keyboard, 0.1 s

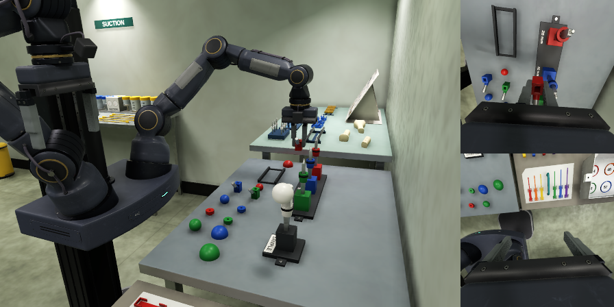R -301 135 567, 0 100 0, -39 0 -92, 110. L 220 318 1049, 0 100 -1, 93 0 -36, 21. Base. Camera 1294, -1 31 95, 100 4 0

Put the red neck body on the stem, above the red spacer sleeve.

L> d16 r10 w15 x19
